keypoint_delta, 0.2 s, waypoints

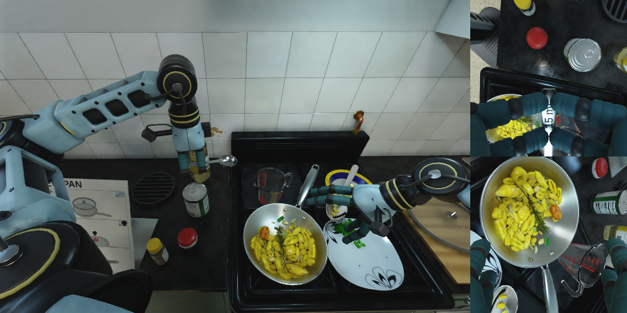R 238 427 266, -53 82 21, -69 -56 46, 112, tips 19 -66 131, 19 66 131, -19 66 131, -19 -66 131. L -102 340 348, 0 100 0, -22 0 98, 1, tips 19 9 108, 19 -8 107, -19 -8 107, -19 8 107. Base. Head 33 41. Camera 661, 0 66 75, 100 0 0

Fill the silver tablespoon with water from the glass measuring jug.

R414531505379450541497378550t500500500i500500500m500500500r500500500 L500500500501500495499500504t500498499i500502499m500502499r500498499 B500500500 E500500
